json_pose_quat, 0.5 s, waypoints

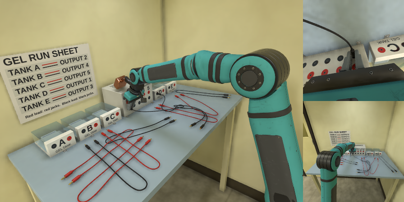R 852 -276 53, 44 -10 -89, 21 98 0, 11. Camera 258 506 505, 46 -80 -40, -88 -47 -7
{"arm": {"position": [0.852, -0.276, 0.053], "rotation": [0.232, 0.103, 0.967, -0.025], "gripper": 0.011}}

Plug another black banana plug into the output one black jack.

{"arm": {"position": [0.851, -0.276, 0.054], "rotation": [0.232, 0.099, 0.967, -0.023], "gripper": 0.029}}
